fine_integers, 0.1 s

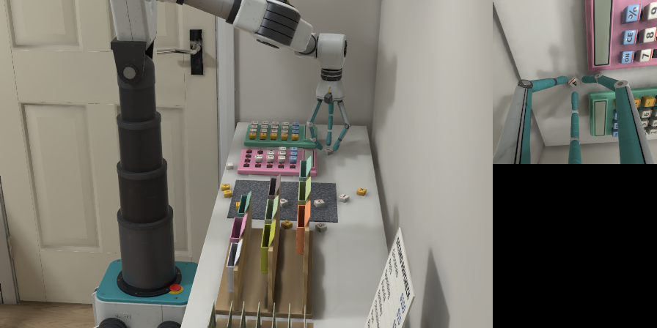R 529 128 29, 0 0 -100, -81 58 0, 34, tips 0 -24 200, 20 12 200, -20 12 200. Base. Camera 465 -1842 853, -8 91 -41, 100 9 0
52897,12834,2886,14345,-27914,59,3402,0,-2364,19990,2028,1169,19971,-2011,1153,19960,0,0,0

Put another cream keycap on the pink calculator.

52944,12805,1925,14343,-27917,56,3428,0,-2432,20033,2031,1182,19965,-1993,1178,19953,11,9,0
